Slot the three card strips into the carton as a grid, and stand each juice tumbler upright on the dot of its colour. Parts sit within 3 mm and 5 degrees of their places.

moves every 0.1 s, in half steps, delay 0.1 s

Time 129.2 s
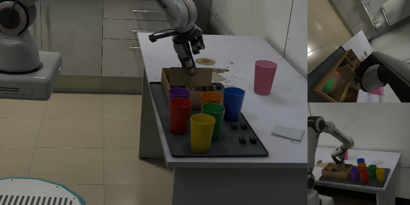C523 R543653685536593509489495599000t521556676i534574678m509576678r485561580l469560573e446530650

R498512498
hold
hold
hold
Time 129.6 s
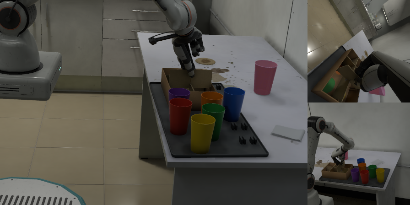C523 R543655685536593509489495599000t521556676i534574678m509575677r485561580l469560573e447530650

Rt502511497i499494498m500496498
Rt501504499i500498499m500498499
Rt500499500i500501500m500501500
Rt500499500m500501500
Rt500498500i499502500m500502500
R498500500t500498500i500502500m500502500
Rt500495500i500507500m500506500r500499502l500499502
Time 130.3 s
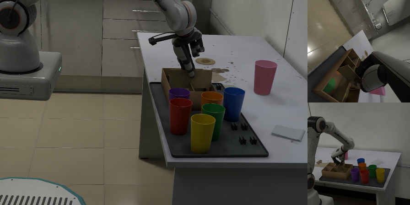C523 R543655685536593509489495599002t521553676i534576678m509577678r485561580l469560573e447530650

Ri500507500m500506500r500500505l500500504
Rt501498500r500498505l500498505
Rr500497509l501497508
Rt501500500l502497505
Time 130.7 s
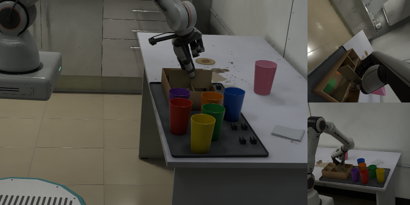C523 R543655685536593509489495599013t521549676i533583678m509584677r486560584l468559577e448530650

R500492500499500506500r500499507l501498504
R502486500495500513500r500500503l501500502
R504480502490500521500r500500502l501500502
R504476504487500528500r500500501l501500502
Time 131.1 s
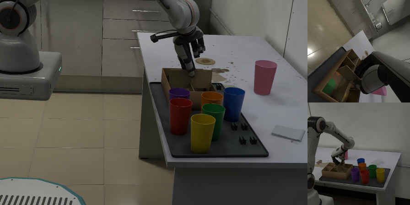C523 R543654685532595507489496599013t522549676i533584678m509584678r486557593l469555583e448531650

R506472501487500530500
R506472501485500532500
R508474497485500530500
R507478493487502528500
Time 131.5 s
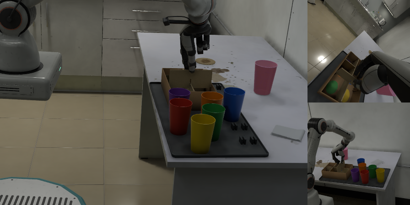C523 R543649685511599498489503599013t522549676i533584678m509584678r486557594l470555585e454535653

R504490483492502519500
R503502476495500511500
R502516480
R499528492
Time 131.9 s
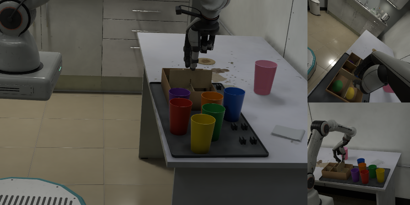C523 R544647681496599491489509599013t522549676i533584678m509584678r486557594l470555585e460541653

R498538500
R498544500
R498544498
R498540498i501502500
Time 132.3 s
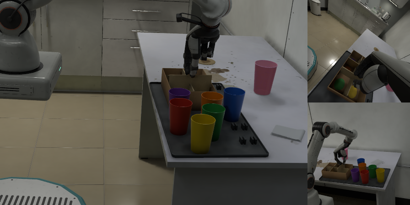C523 R544654681495599491489508599013t522549676i533583678m509584677r486557594l470555585e462544653

R498532498m500501501
R498524498
R498514498
hold
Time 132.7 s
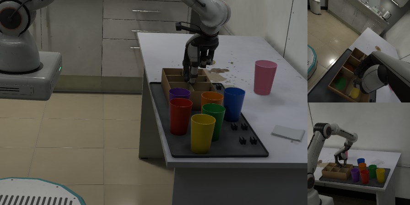C523 R544660681495599491489509599013t522549676i534584677m509584678r486557594l470555585e464546653

Ri500502501
hold
R496500498t500496500i500505501m500505500
R498482496500502498500t500490501i500512501m500512501
R499464490500504496500t500486500i500515500m500517500
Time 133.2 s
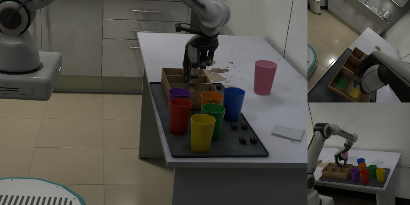C523 R544660680495599491489509599018t522547676i534586678m509587678r486557594l470555585e464546653

R507450467501510488500t500483500i500517500m500516500
R514448440500518480500t500483500i500516500m500515500
R516456426501522476500t500482500i500516500m500515500
R516468424501524474500t500485500i500513500m500513500
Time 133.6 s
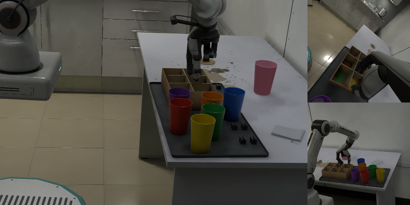C523 R547650672505599491500509600061t521526677i534608678m509608678r486557594l470555585e457539650

R516478424501524472500
R518482424499524472500
R518486426499524474500
R518488426499524472500
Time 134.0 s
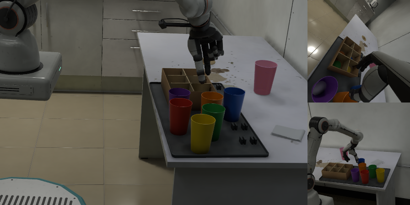C523 R552646655523597489520506598083t521514677i534619678m509619678r486557594l470555585e448531644

R517494430499524472500
R515500434499522476500
R511510451498516482500
R507516471499508488500
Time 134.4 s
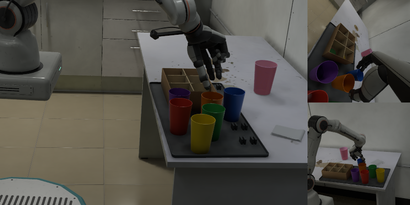C523 R557645640537591484537501593083t521514677i534619678m509619678r486557594l470555585e442527640

R503512490499504494500
hold
hold
hold
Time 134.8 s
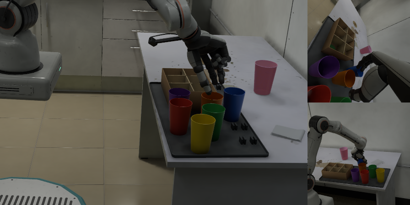C523 R558648638540590483540500592083t521514677i534619678m509619678r486557594l470555585e442528639

R496512500
R496526502
R496538502
R498540502
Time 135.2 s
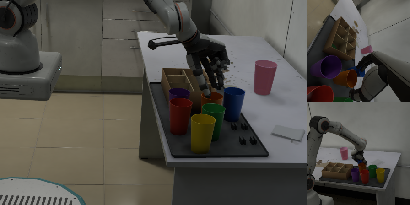C523 R558651638540590483540500592083t521514677i534619678m509619678r486557594l470555585e443528639

R496536500
R498526500
R498514500
hold
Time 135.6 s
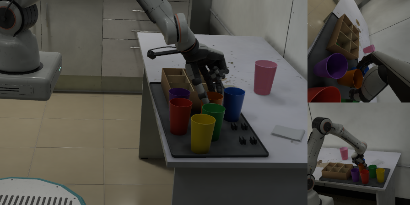C523 R557659638540590483540500592083t521514677i534619678m509619678r486557594l470555585e447531638

hold
Rt500505500i500498500m500497500
Rt500511500i500493500m500491500
Rt500513500i500489500m500488500
Rt500504500i500489500m500494500
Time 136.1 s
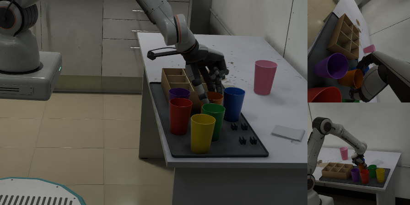C523 R557659638540590483540500592075t521519677i534616678m509615678r486557594l470555585e447531638

Rt500497500i500494500m500500499
R498498498t500502500i500500499m500498499
Rt500508499i500500499m500496499r500500497l500500498
Rt501513498i499498499m500494499r500500496l501500496
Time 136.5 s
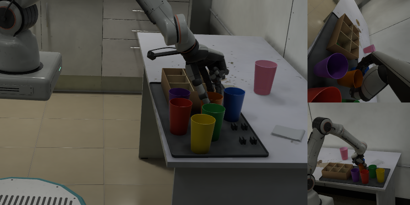C523 R557659638540590483540500592067t521520677i534608678m509610678r486557594l470555585e447531638

R498498500t501511499r500500496
Ri499495500m500493499r500500496l501501496
Rt500509499i500495500r500500496l501501496
Rr500501496
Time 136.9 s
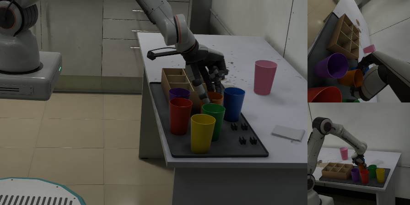C523 R557659638540590483540500592064t522524676i533609678m509610678r486557589l470556580e447531638

Rr500501496l500501497
R498494500r500501496l500501497
R498478500
R496456504r500501497l500501497
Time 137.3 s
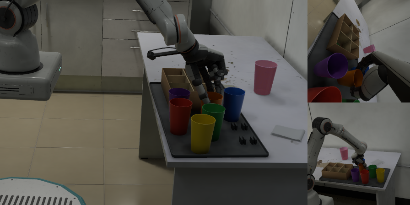C523 R557659638540590483540500592063t522524676i534608678m509609678r486558584l470557576e447531638

R490432515500498500500
R483418532500496500500r499502498l500501498
R474422555500494500500
R464436574500492500500
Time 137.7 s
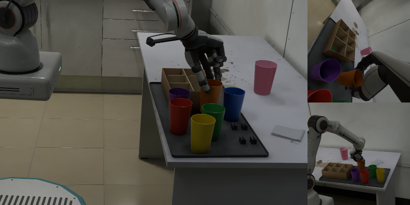C523 R556646641541590483538500592063t522524676i534608678m509609678r486559581l469559573e439526641

R457456585500492502500r500502499l500501500
R457468589500492502500
R456480595500490502500
R453486593502490500500
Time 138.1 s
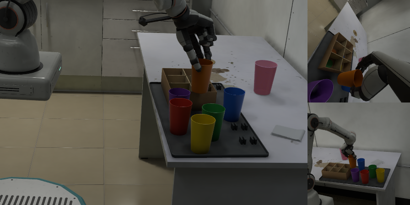C523 R548635659542590485533500594063t522524676i534608678m509609678r486561580l469560572e428520648

R452490596502490500500
R453492593502490500500
R457498589502490502500
R460506581502490502500
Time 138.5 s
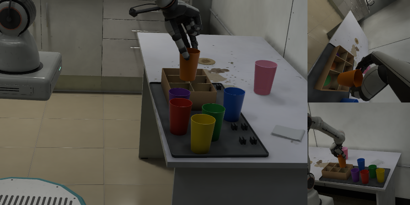C523 R538633680543589488526500596063t522524676i534608678m509609678r486561580l469560572e419517653

R470512559502492500500
R482516536
R491512513
hold
